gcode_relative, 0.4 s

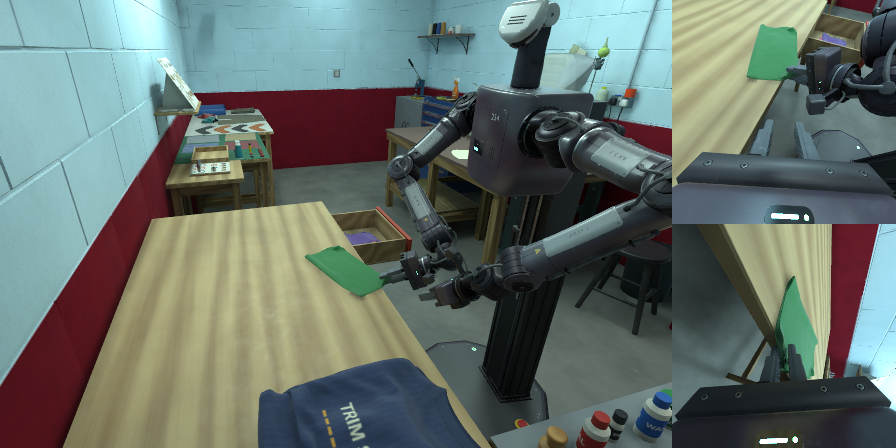R 412 31 814, 85 -29 -44, 41 -14 90, 11. L 340 210 875, 36 -70 -62, -89 -45 0, 30. Base. Camera 686 994 1463, -11 -90 -42, -99 12 0

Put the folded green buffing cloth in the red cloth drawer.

T1 G91 G1 X0.0 Y-0.2 Z2.3 A0.0 B0.0 C0.0 S0.0
T2 G91 G1 X0.3 Y-0.1 Z-0.5
